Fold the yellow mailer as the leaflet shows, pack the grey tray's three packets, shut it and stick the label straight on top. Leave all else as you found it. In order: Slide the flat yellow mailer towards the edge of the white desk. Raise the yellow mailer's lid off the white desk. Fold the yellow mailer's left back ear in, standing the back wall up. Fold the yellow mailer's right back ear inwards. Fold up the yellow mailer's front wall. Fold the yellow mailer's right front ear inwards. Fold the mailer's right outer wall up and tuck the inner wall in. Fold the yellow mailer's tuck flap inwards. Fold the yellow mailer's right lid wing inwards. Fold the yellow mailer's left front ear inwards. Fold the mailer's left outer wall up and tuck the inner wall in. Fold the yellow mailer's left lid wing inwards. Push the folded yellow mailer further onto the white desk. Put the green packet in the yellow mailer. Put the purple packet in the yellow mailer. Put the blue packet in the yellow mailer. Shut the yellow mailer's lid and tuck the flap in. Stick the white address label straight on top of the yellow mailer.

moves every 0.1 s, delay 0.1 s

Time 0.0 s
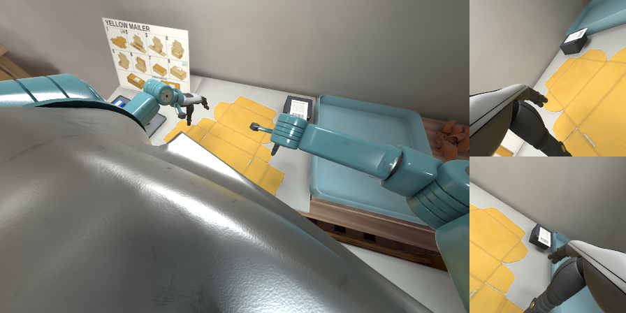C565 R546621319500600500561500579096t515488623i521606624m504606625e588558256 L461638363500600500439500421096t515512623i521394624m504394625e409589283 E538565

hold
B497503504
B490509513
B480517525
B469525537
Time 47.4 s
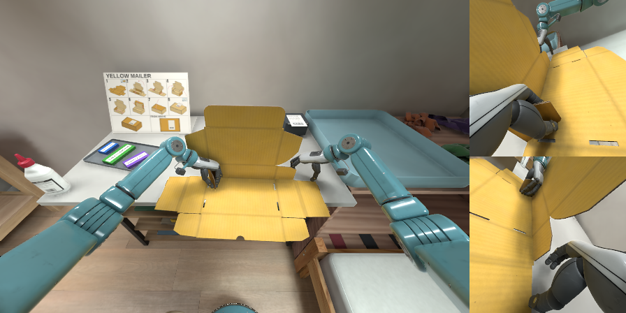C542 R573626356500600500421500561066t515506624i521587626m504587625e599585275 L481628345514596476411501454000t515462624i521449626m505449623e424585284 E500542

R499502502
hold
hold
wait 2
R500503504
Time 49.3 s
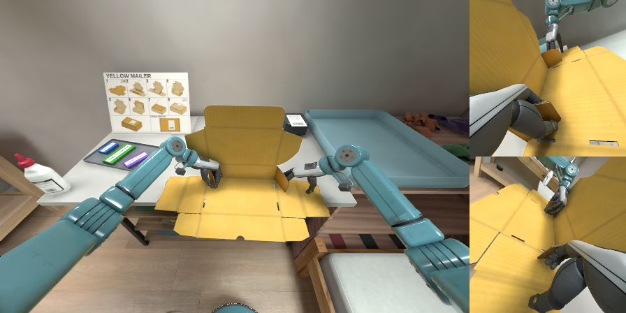C542 R563626338501600500409500542066t515506624i521587626m504587625e604590264 L481628345514596476411501454000t515462624i521449626m505449623e424585284 E500542

R466501502499490501500
R466502510499493500500
R468503517i500501500
R474503521
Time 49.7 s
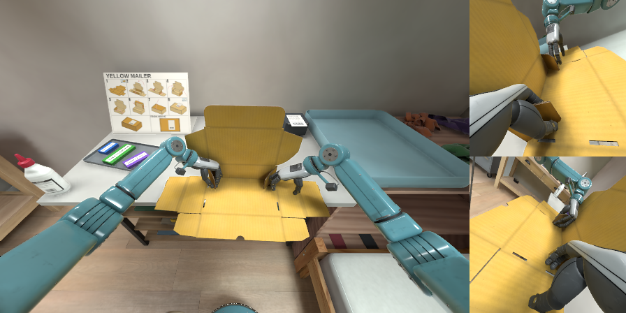C542 R547626338500600500404500528066t515506624i521587625m504587625e595591272 L481628345514596476411501454000t515462624i521449626m505449623e424585284 E500542

R481502522m500501500
R489502520m500501500
R494502515m500501501
R497502509m500501501
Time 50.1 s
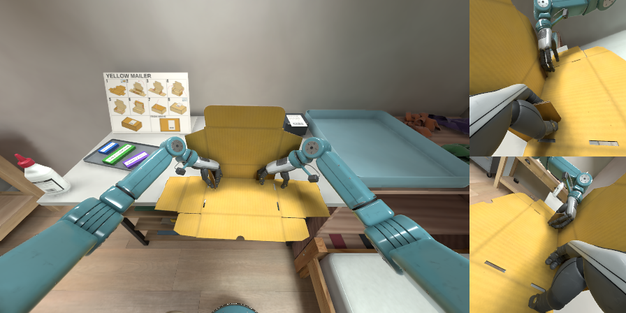C542 R540626345500600500404500528066t515506624i521588625m505587625e588589278 L481628345514596476411502454000t516462624i521449626m505449623e424585284 E500542

hold
Rm499502500
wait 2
R501500501
R508496493m499502499
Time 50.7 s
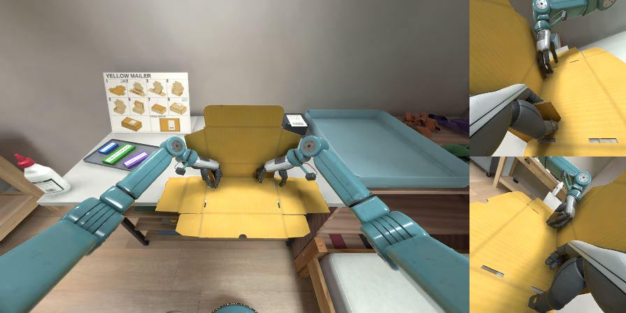C542 R539626346500600500404500528066t515506624i521588625m504587626e588589278 L481628345515596476411502454000t516462624i521449626m505449623e424585284 E500542

R514492483
R507492472500503502500
R494495465501507505500
R481498461502511507500m501499500
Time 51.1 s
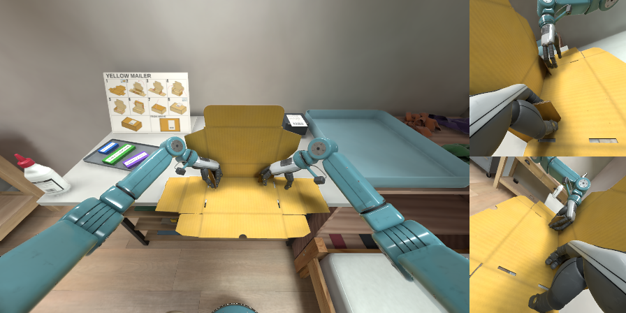C542 R543623339499600501405499530067t515506624i521588625m503589625e594591272 L481628345514596476411502454000t516462624i521449626m505449623e424585283 E500542

R475500462503513508500
R482501476502509506500
Rm500499500
R499501502
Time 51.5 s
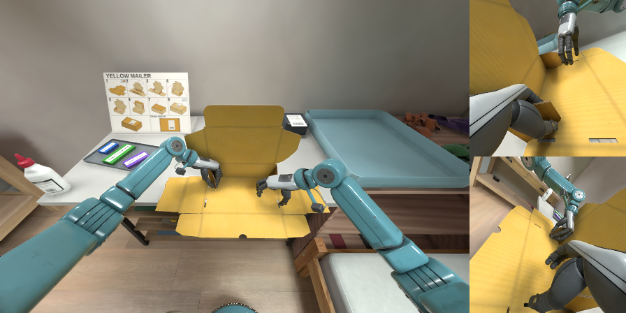C542 R535622324490599506411488544067t515506624i521588625m504588625e599599257 L482628345515596476411502454000t516462624i521449626m505449623e424585284 E500542

hold
hold
hold
hold
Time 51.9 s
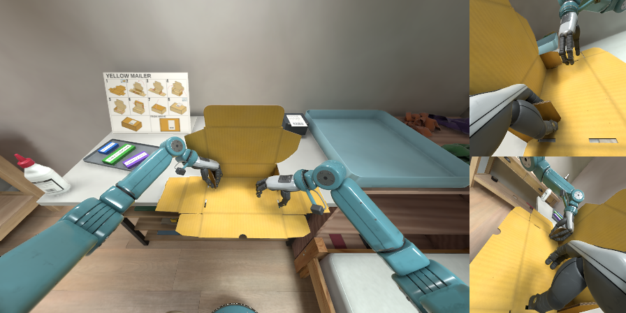C542 R534622324489599506411488544067t515506624i521588625m504588625e599599257 L482628345514596476411502454000t516462624i521449626m505449623e424585283 E500542

hold
R499500502
hold
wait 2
R495501486503490499500
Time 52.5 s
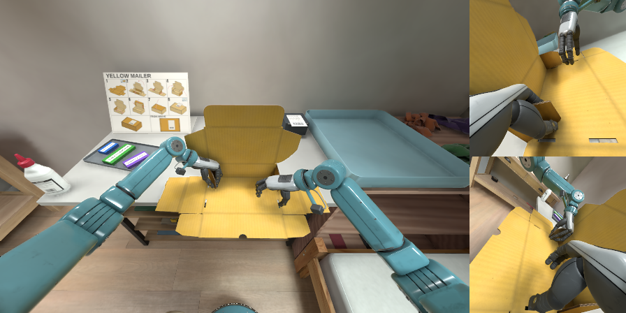C542 R534622324489599506411488544067t515506624i521588625m504588625e598599257 L482628345514596476411502454000t516462624i521449626m505449623e424585283 E500542

R490502470507479498500
R488502462510474497500
R487502462511475498500
R486502463511476500500e507503484
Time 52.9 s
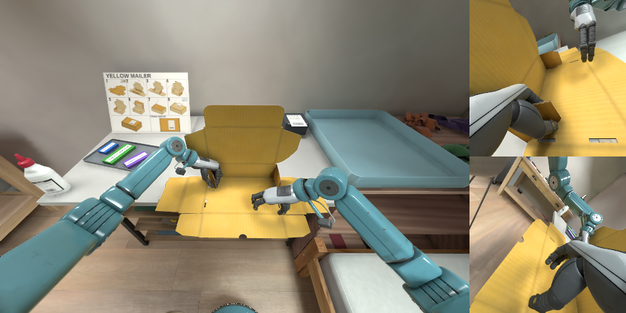C542 R530622312490598514402488515067t515506624i521588625m504588625e602599253 L482628345514596476411502454000t516462624i521449626m505449623e424585283 E500542

R486502464512476501500
R485502466513477502500
R484502468513478503500
R484503472514480504500
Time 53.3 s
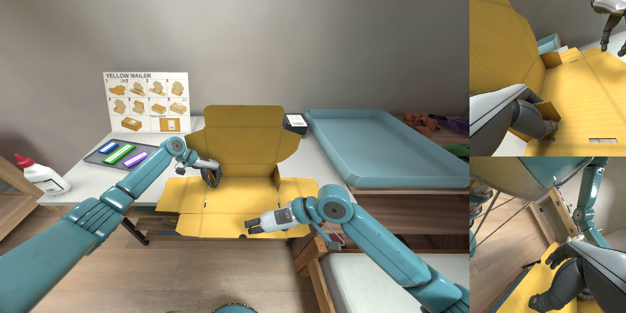C542 R523622295479593530404487475067t515506624i521588625m504588625e606600245 L482628345514596476411502454000t516462624i521449626m505449623e424585283 E500542

R484504475514481505500
R483504479515483506500
R482504483515485507500
R482505487515487508500
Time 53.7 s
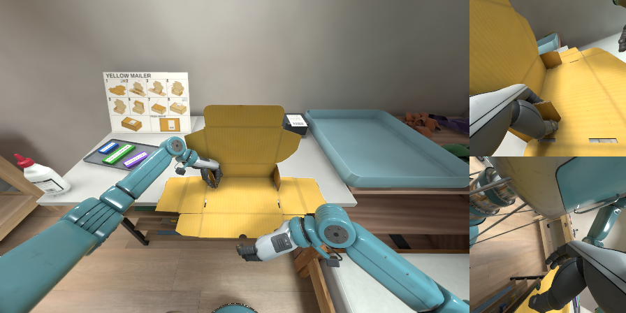C542 R515623285463583542415488449067t515506624i521588625m504588625e607600239 L482628345514596476411502454000t516462624i521449626m505449623e424585283 E500542

R482506490515489509500
R480509494516491510500
R478515497516493512500e492508481
R476527499516496515500e489510477
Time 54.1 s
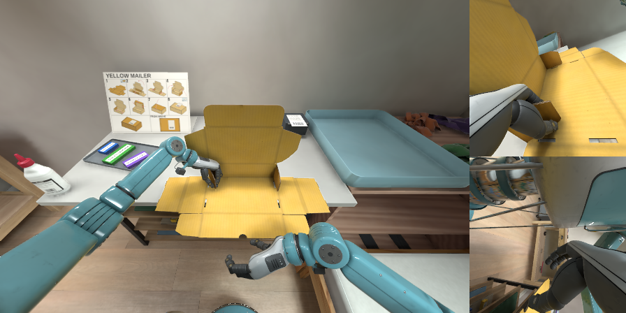C542 R507625282447567552424490436067t515506624i521588625m504588625e606602234 L482628345514596476411502454000t516462624i521449626m505449623e424585283 E500542

R475537502516499517500e484512478
R475530512512501512500e478514492
R475514521506502505500e475513508
R482496521
